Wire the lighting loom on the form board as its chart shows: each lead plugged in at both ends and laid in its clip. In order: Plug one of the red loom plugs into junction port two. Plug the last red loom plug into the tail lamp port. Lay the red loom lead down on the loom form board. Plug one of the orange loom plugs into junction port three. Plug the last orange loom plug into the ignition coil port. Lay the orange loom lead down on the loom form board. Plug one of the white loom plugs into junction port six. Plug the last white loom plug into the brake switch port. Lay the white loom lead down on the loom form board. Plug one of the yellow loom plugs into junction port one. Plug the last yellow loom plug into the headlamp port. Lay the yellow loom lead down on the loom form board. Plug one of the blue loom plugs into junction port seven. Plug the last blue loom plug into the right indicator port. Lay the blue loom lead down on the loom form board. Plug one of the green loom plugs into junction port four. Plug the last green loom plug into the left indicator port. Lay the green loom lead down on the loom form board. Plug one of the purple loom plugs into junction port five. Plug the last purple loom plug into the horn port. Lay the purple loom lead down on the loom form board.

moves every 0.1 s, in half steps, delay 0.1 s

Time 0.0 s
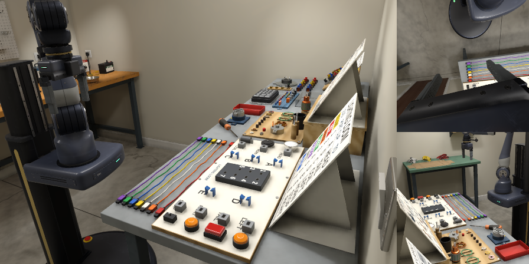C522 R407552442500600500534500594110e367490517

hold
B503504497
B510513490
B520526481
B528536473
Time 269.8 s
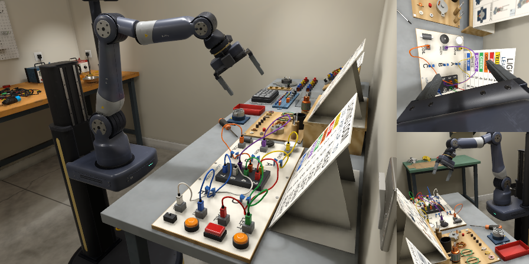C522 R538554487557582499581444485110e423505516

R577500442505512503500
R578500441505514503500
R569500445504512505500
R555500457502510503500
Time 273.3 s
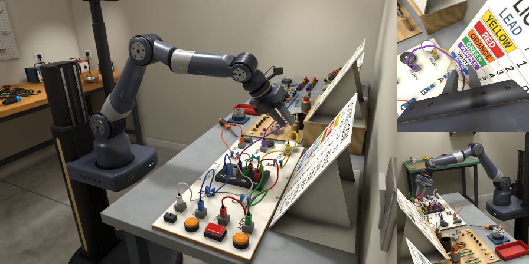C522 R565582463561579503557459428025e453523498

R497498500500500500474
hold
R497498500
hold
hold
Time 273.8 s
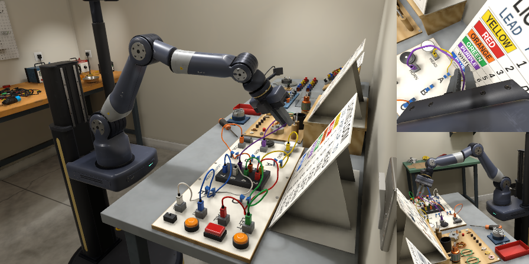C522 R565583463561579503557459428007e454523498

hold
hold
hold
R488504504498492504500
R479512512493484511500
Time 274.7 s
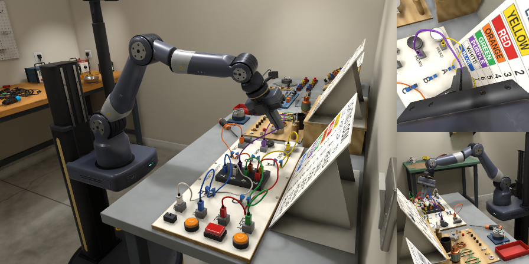C522 R559587466551586506573462443002e454523498

R467520516489474519500
R467520516489472519500
R467524516489472519500
R467526516488474517500
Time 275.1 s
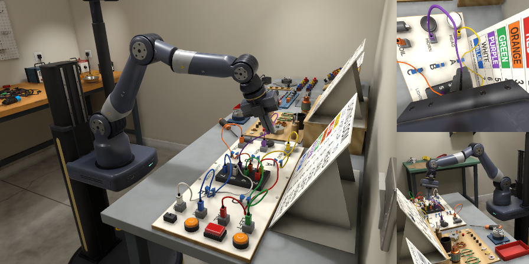C522 R552592470537593507587468463002e454522500

R467530513488474517500
R469536512488474517500
R472548512488474517500
R476554509490478516500
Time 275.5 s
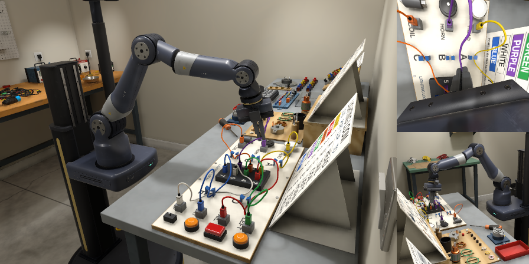C522 R545600473523597504596478484002e455523501

R482560506493482513500
R487558506493484511500
R490550503495488507500
R491534502497492505500
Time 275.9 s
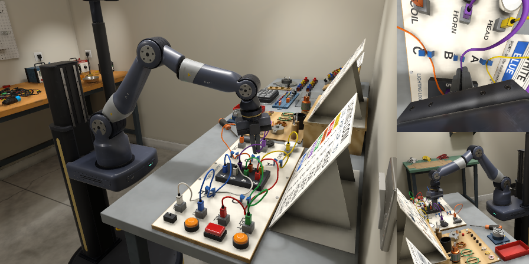C522 R542613474513599501599487499002e459526502

R493516501
hold
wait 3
R499504498
R498510497
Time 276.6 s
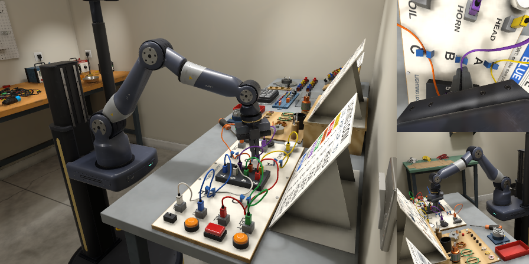C522 R542616474512599500599488501002e461527502

R496516498
R496516498
R497518500
R499516498
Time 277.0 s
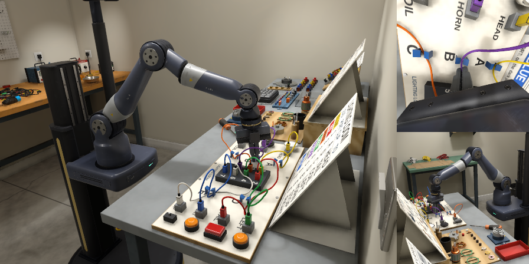C522 R541619474512599500599488501002e461528501

R505510496
R508502494
R505498496
hold
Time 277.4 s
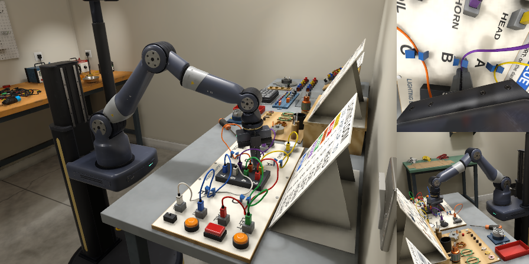C522 R543622473511599500599489501002e463530500

hold
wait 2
R499498498499500498510
hold
R497498500500500500500
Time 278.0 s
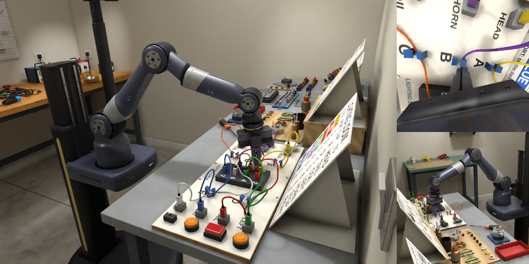C522 R543622473512599500599488501002e463530500

hold
R496486501
R493462501
R493446501
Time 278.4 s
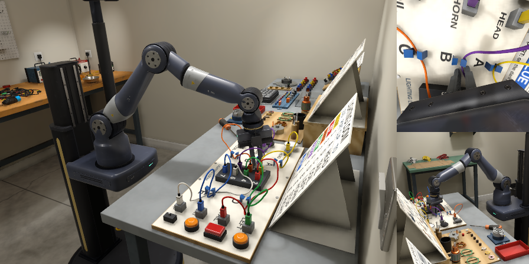C522 R543621473512599500599488501012e463530500

R493448501
R494462499
hold
R497496500
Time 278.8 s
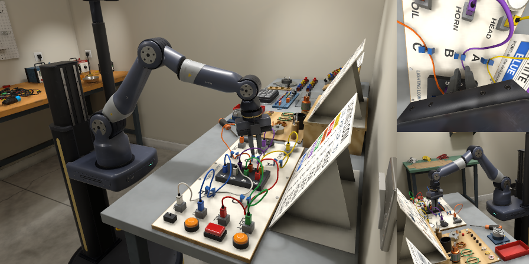C522 R542611473512599500599488501012e459526502

hold
hold
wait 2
R497484500499488498500
R496466498495478497500
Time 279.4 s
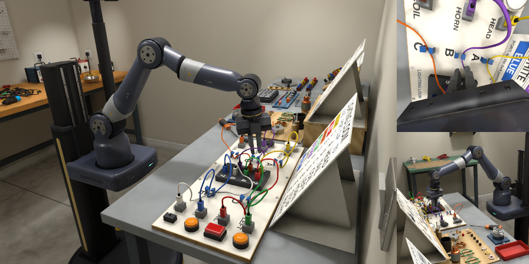C522 R542610473512599500599488504012e459526502

R493454498492470496500
R493452501490466497500
R493450501491464495500
R492450499491464495540
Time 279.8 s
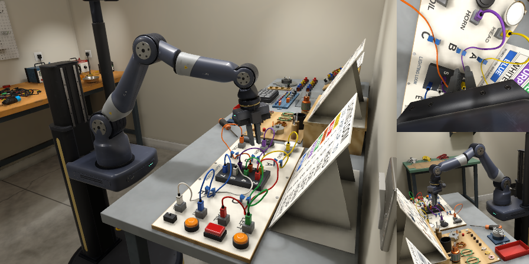C522 R541601473515599497596486526012e456523503

R487452500490466497540
R483456501490466497540
R478458502491464495540
R475460504491464495540
